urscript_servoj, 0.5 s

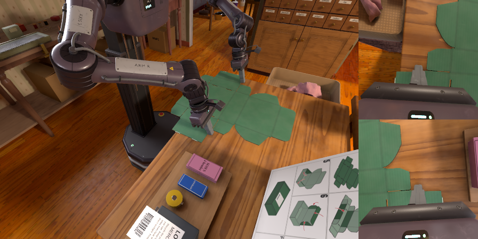R joints 57 53 -83 101 -53 -33 -55, 505 -207 775, 35 6 -93, -2 -100 -7, 0. L joints 46 51 -68 99 -58 -36 -62, 509 204 775, 35 -7 -94, -1 -100 7, 0. Torso joints 721. Base. Camera 655 -658 1324, -38 58 -72, 86 51 -4
servoj([0.9969, 0.9294, -1.4434, 1.7621, -0.9246, -0.5706, -0.9584]) # right
rq_move(255) # right
servoj([0.8046, 0.8884, -1.1787, 1.7281, -1.0059, -0.6302, -1.0785]) # left
rq_move(255) # left
set_torso([0.721])
set_base([0.000, 0.000, 0.0000])

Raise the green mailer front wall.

servoj([0.9678, 1.0101, -1.4190, 1.9563, -0.9133, -0.6126, -0.8703]) # right
servoj([0.8440, 0.8382, -1.1260, 1.7397, -1.1609, -0.5178, -0.9750]) # left
